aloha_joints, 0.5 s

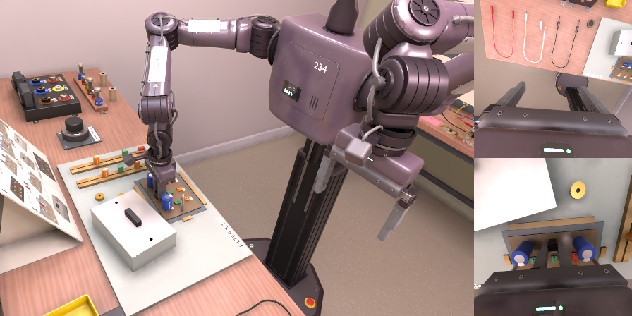R joints 85 45 -111 101 -66 -8 152, 440 -202 43, 0 0 -100, -11 -99 0, 19. L joints -11 141 23 102 -81 50 123, 432 341 429, 0 0 -100, 0 -100 0, 110. Torso joints 789. Base. Camera 870 486 789, -59 -55 -59, -74 65 14
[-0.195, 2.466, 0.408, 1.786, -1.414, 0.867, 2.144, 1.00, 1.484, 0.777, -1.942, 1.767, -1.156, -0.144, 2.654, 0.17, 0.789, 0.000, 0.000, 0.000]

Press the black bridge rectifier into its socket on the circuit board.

[-0.209, 2.476, 0.410, 1.772, -1.410, 0.871, 2.142, 1.00, 1.462, 0.767, -1.951, 1.739, -1.133, -0.151, 2.636, 0.00, 0.788, 0.000, 0.000, 0.000]
